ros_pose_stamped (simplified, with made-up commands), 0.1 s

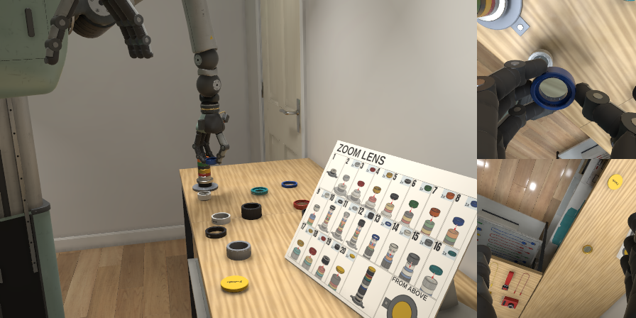R 514 44 1349, 0 0 -100, 0 100 0, 126, tips 0 -75 145, 23 74 147, 0 74 147, -23 74 147. L 30 604 987, -1 -1 -100, 97 24 -1, 37, tips 0 25 144, 23 -18 146, 0 -30 147, -23 -19 145. Base. Camera 1275 -297 1363, -75 61 -24, 64 77 -5
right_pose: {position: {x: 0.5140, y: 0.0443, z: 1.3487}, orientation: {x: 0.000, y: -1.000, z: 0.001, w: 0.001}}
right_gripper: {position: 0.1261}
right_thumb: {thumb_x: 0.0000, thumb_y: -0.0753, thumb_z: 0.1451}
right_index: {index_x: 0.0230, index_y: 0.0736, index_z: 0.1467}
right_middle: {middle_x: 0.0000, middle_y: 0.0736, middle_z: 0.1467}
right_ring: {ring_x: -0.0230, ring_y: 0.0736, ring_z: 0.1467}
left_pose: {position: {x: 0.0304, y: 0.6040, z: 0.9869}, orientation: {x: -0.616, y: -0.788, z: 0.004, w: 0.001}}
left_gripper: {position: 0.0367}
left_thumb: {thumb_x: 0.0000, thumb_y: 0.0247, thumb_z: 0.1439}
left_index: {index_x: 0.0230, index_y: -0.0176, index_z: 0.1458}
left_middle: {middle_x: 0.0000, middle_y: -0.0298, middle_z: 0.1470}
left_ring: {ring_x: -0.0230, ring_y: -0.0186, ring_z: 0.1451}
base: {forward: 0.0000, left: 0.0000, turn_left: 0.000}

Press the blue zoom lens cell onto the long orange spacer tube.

right_pose: {position: {x: 0.5145, y: 0.0443, z: 1.3482}, orientation: {x: 0.000, y: -1.000, z: 0.000, w: 0.001}}
left_pose: {position: {x: -0.0182, y: 0.6144, z: 1.0160}, orientation: {x: -0.616, y: -0.788, z: 0.006, w: 0.000}}
left_gripper: {position: 0.0218}
left_thumb: {thumb_x: 0.0000, thumb_y: -0.0013, thumb_z: 0.1338}
left_index: {index_x: 0.0230, index_y: -0.0061, index_z: 0.1419}
left_middle: {middle_x: 0.0000, middle_y: -0.0069, middle_z: 0.1409}
left_ring: {ring_x: -0.0230, ring_y: -0.0085, ring_z: 0.1419}
base: {forward: 0.0001, left: -0.0001, turn_left: 0.000}
